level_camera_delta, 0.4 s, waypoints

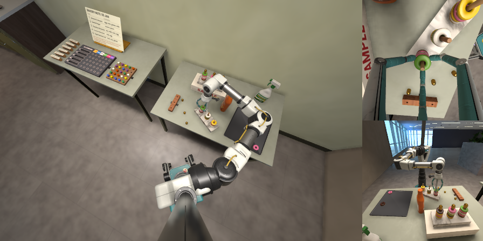R 184 929 485, 0 100 0, -75 0 -67, 39, tips 0 -26 199, 22 13 199, -23 13 199. Base. Camera 1039, 0 93 37, 100 0 0

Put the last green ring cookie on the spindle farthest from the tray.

R500500500500500500501t500499500i501501500m499501500 B500500500
